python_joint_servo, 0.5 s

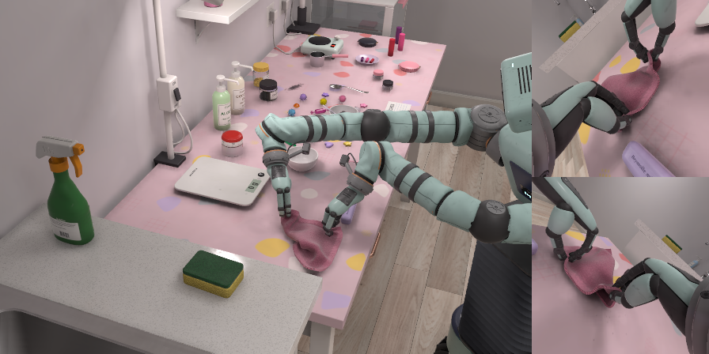R joints 110 51 -52 32 149 -96 -29, 780 -214 39, -2 28 -96, 43 87 24, 0, tips 14 33 104, 17 46 105, 3 43 104. L joints 123 7 -65 52 80 -115 134, 695 -145 13, 13 -11 -99, -90 -44 -7, 2, tips 14 -31 103, 17 -44 104, 4 -48 103. Torso joints 16. Camera 1295 818 917, -34 -76 -56, -92 40 1
right.servo_j([1.927, 0.888, -0.900, 0.557, 2.599, -1.672, -0.510])
right.gripper.move(0.000)
right.move_thumb(0.014, 0.033, 0.104)
right.move_index(0.017, 0.046, 0.105)
right.move_middle(0.003, 0.043, 0.104)
left.servo_j([2.155, 0.116, -1.126, 0.913, 1.388, -2.008, 2.335])
left.gripper.move(0.002)
left.move_thumb(0.014, -0.031, 0.103)
left.move_index(0.017, -0.044, 0.104)
left.move_middle(0.004, -0.048, 0.103)
torso.move(0.016)

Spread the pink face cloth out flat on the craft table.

right.servo_j([1.875, 0.954, -0.780, 0.756, 2.437, -1.567, -0.374])
right.move_thumb(0.014, 0.046, 0.098)
right.move_index(0.017, 0.037, 0.101)
right.move_middle(0.004, 0.040, 0.102)
left.servo_j([2.175, 0.180, -1.121, 0.985, 1.367, -1.983, 2.252])
left.gripper.move(0.000)
left.move_thumb(0.014, -0.044, 0.099)
left.move_index(0.017, -0.036, 0.101)
left.move_middle(0.004, -0.044, 0.103)
